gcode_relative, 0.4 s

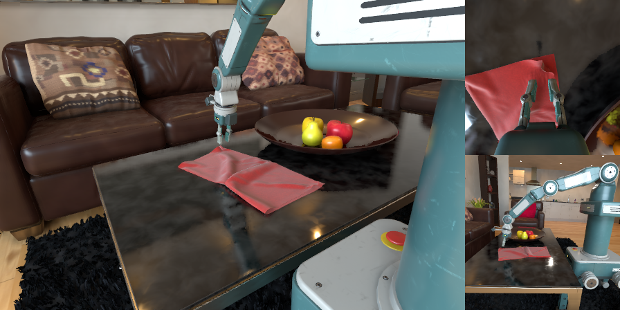R 696 -58 498, 22 -2 -98, 12 -99 5, 18. Base. Camera -49 347 790, 80 -46 -38, -52 -85 -5

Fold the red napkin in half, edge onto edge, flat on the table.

G91 G1 X0.0 Y0.0 Z1.6
